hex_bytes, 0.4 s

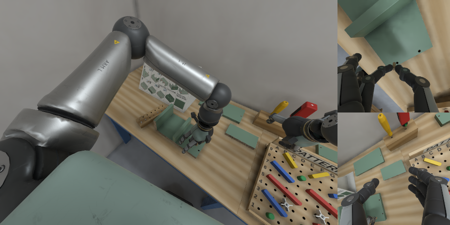R 417 405 246, 24 83 51, 57 30 -76, 67, tips 0 -43 144, 23 42 146, 0 42 147, -23 41 146. L 137 554 269, -2 100 0, 96 1 28, 3, tips 0 12 145, 23 -78 144, 0 -9 147, -23 -78 145. Base. Camera 638, 0 77 64, 100 0 0

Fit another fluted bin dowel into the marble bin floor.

7FD7F97FF80080080075E8008008008008008008008008008008008007F680885E800800800FFF800800800800800800800800800800800800800800800
